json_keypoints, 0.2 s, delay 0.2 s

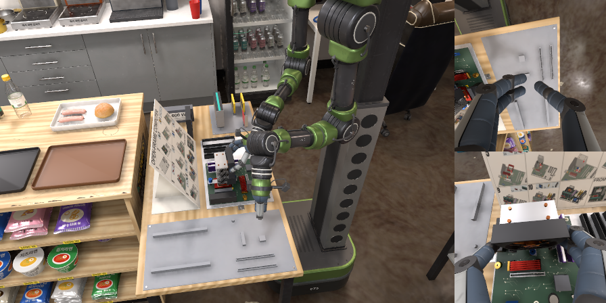R 399 97 135, 72 1 -70, 2 -100 0, 86, tips 0 -51 145, 12 52 146, -12 52 146. L 342 414 194, 0 0 -100, 24 97 0, 12, tips 0 15 146, 12 -14 146, -12 -14 146. Base. Camera 491 1114 1068, -6 -75 -65, -99 11 -4
{"right": {"points": [313.4, 96.2, 219.2, 398.3, 150.2, 135.2, 400.1, 44.7, 135.5], "thumb": [0.0, -51.0, 145.1], "index": [11.5, 51.6, 146.4], "middle": [-11.5, 51.7, 146.4]}, "left": {"points": [342.2, 413.7, 313.7, 345.7, 429.8, 193.7, 337.9, 398.3, 193.6], "thumb": [0.0, 15.3, 145.7], "index": [11.5, -14.3, 146.2], "middle": [-11.5, -14.3, 146.3]}, "base": [0.0, 0.0, 0.000]}

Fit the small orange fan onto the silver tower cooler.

{"right": {"points": [313.6, 96.4, 207.7, 398.6, 143.1, 123.9, 400.2, 52.4, 124.0], "thumb": [0.0, -20.0, 141.3], "index": [11.5, 24.7, 144.4], "middle": [-11.5, 24.8, 144.4]}, "left": {"points": [342.1, 413.8, 313.7, 345.7, 430.1, 193.7, 337.8, 398.2, 193.6], "thumb": [0.0, 14.9, 145.3], "index": [11.5, -14.2, 146.1], "middle": [-11.5, -14.6, 146.4]}, "base": [0.0, 0.1, 0.000]}
